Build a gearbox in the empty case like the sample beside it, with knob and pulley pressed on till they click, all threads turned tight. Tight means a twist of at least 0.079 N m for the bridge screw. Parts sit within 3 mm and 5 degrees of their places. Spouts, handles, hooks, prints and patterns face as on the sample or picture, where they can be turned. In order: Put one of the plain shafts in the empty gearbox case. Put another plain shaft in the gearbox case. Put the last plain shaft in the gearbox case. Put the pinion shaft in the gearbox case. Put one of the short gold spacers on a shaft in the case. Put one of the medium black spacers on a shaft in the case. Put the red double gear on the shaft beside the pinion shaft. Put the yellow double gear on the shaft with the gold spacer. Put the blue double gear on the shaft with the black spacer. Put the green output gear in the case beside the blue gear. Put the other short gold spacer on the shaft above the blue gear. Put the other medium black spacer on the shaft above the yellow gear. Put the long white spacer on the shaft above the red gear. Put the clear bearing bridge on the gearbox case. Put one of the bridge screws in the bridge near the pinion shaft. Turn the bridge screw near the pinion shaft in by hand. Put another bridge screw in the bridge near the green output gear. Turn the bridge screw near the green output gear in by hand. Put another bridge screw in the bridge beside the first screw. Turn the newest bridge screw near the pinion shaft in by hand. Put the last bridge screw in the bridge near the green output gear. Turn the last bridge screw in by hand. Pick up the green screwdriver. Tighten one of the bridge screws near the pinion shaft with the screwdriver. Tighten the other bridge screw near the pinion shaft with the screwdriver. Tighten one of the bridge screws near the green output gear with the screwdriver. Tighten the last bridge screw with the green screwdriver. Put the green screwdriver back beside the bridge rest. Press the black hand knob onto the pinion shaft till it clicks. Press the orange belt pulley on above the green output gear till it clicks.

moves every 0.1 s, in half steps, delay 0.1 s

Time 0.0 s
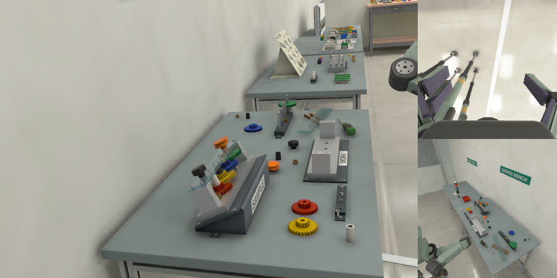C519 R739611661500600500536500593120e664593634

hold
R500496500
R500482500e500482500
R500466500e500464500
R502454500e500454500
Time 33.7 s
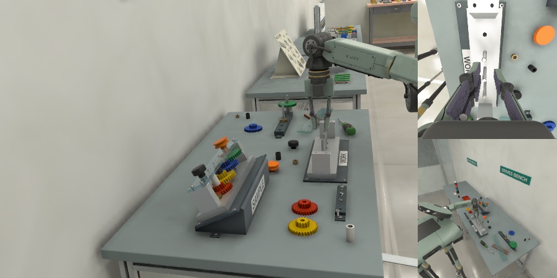C519 R575610577500600500405500530023e639574516

R488496601
R489500606e435464550
R489500606
R487500605e424490557
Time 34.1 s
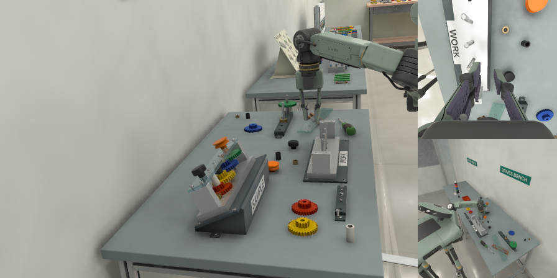C519 R572609599501600500405501531023e625566525

R488500603e418510558
R488502603e424502567
R488500601e428506572
R488500601e427514575
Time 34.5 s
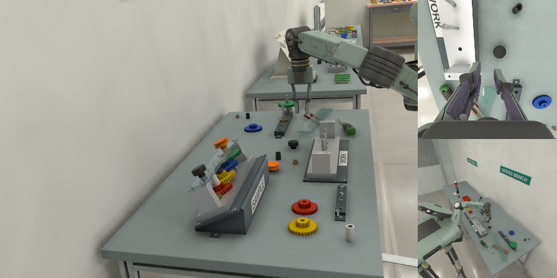C519 R570610622501600500405501531023e609565539

R488502601e438504581
R488502603e450492585
R489498606
R488498603
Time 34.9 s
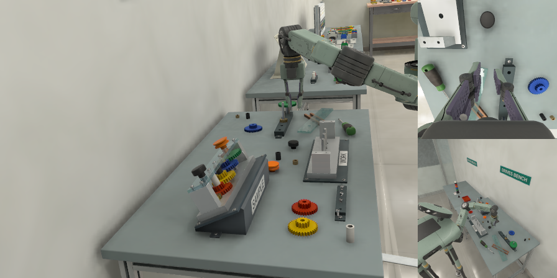C519 R567610644501600500405501530023e595565557

R488500601
R487500605
R488500601
R489500595502500502500
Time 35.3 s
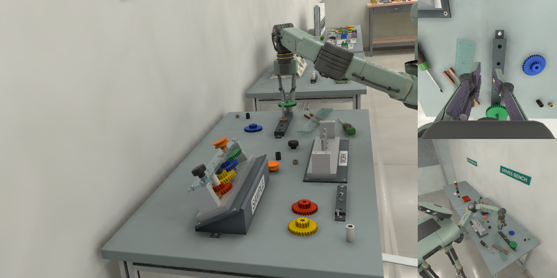C519 R565609667501600500405501531023e587564578

R488502585
R492510562
R494516536
R496512514
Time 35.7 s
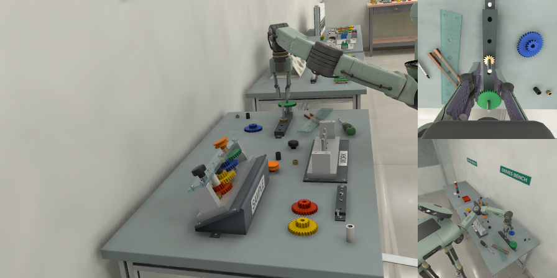C519 R563611683501600499405501530023e585565596

hold
hold
hold
R498514500
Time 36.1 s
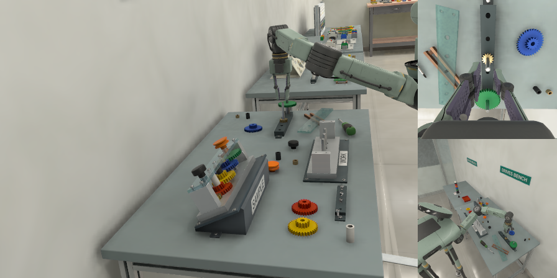C519 R563612684500600500405500530023e584565598

R498528500
R498538500
R500538500
R502536500
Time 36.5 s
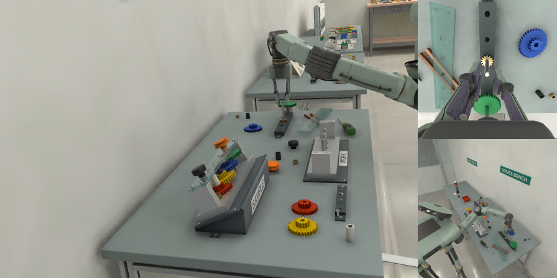C519 R562618684500600500405500530023e584568597

R500530500
R500518500
hold
hold
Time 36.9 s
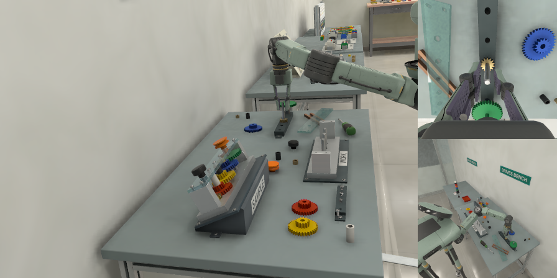C519 R563623684500600500405500530023e582570596

hold
hold
R500500500500500500476
hold
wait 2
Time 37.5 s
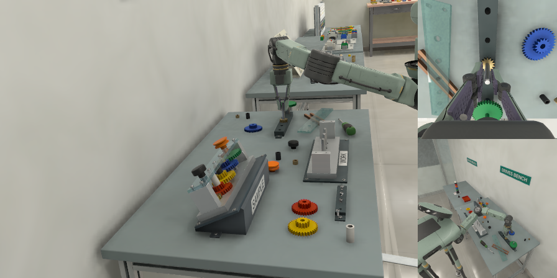C519 R563623684500600500405500530012e582570596

hold
hold
hold
hold
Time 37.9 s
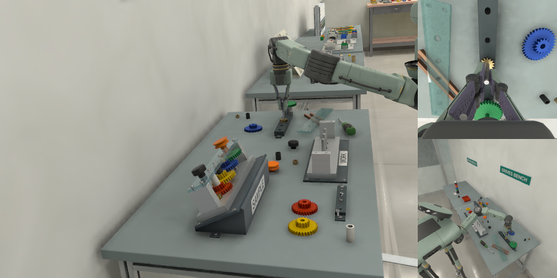C519 R563623684500600500405500530008e582570596

hold
hold
R500482500
R500460498
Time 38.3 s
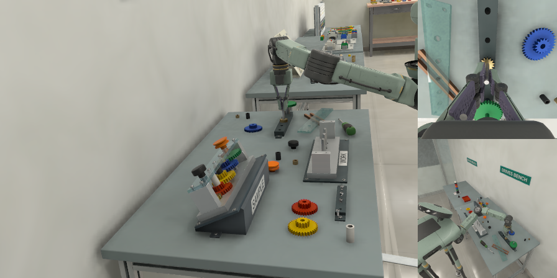C519 R563623684500600500405500530008e582570596

R501438494
R502422488
R501416478
R501420466
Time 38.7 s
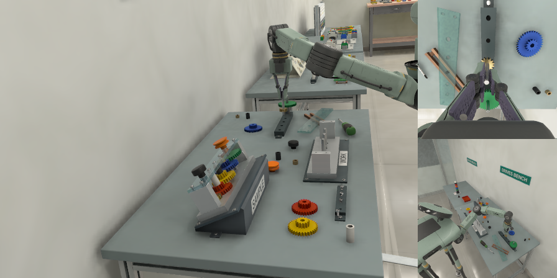C519 R563609682500600500405500531008e585565596

R503440446
R506458426e503502442
R506474410e502516423
R506488400
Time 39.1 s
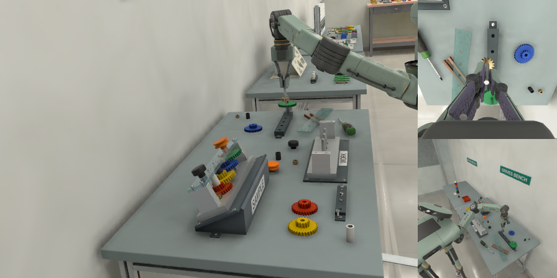C519 R564597669500600501405499531008e587561587

R509494394
R509498394
R507500392
R509502394e541504411
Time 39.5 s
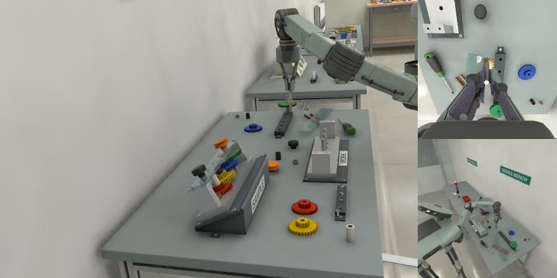C519 R565595646499600501405499531008e591563567

R509502396e546504414
R509500394e547512418
R509500396
R507500394
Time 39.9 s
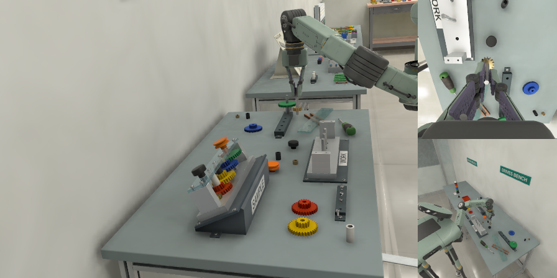C519 R567596623500600501405499531008e601565548

R507500392e560510431
R509500396e567504436
R509500394e578492442
R507500394e578498446
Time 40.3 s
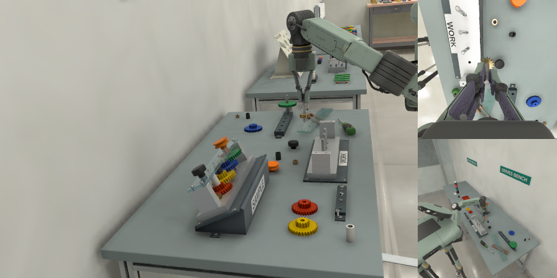C519 R569596601500600501405500531008e614568532

R507498394e578496454
R507500396e577494462
R509506396e567508464
R508514402e564508470
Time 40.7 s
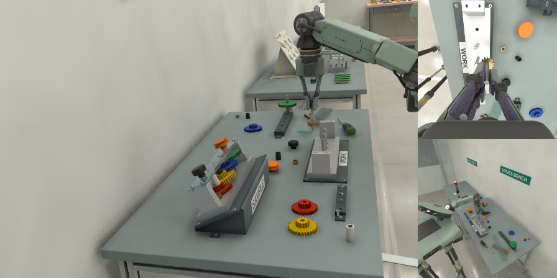C519 R570596577500600501405500531008e631568521

R505532416e563504476
R506550440e544516481
R504568460
R501572478
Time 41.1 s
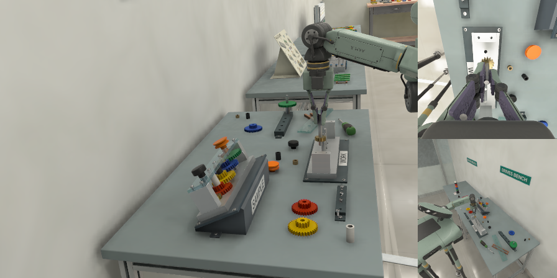C519 R572605561500600500405500530008e644571515

R499562492
R500542498
R500522500
hold
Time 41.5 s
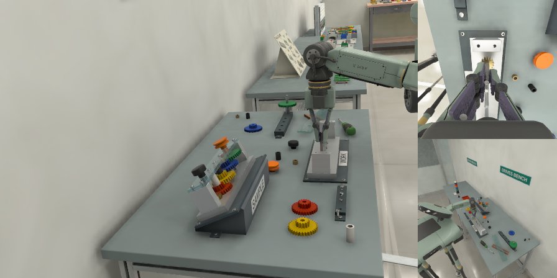C519 R572616559500600500405500530008e646578512

hold
hold
R502504502
R504510503
R502512500e506494501
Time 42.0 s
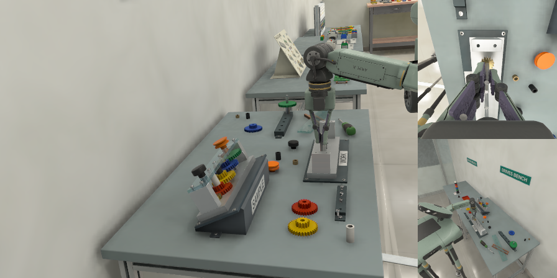C519 R572617559500600500405500531008e646578512

R500512500e508484503
R500512500e508484503
R502514500e508486503
R502514500e506494501
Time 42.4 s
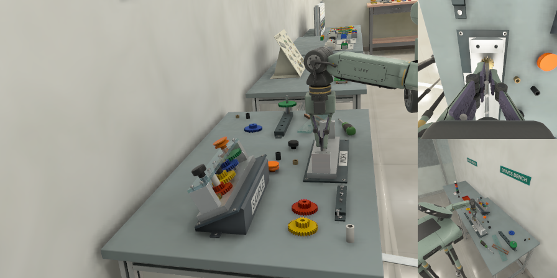C519 R572621559500600500405500531008e647576512

R500510500
R500506500
hold
hold
